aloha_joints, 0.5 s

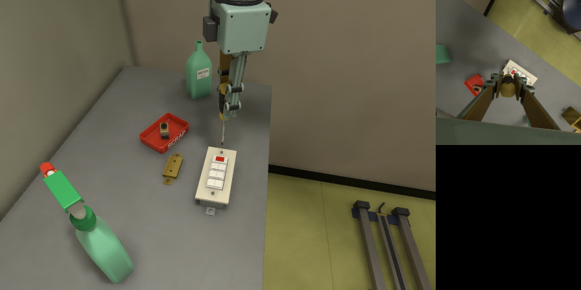R joints 21 57 69 0 54 -47, 943 -347 237, 0 0 -100, -44 90 0, 31. Torso joints 205. Base. Camera 904 151 631, 7 -67 -74, -98 -17 5
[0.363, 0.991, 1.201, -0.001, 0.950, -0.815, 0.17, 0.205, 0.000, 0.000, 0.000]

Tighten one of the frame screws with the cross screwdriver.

[0.367, 0.993, 1.197, 0.007, 0.947, -1.612, 0.00, 0.205, 0.000, 0.000, 0.000]
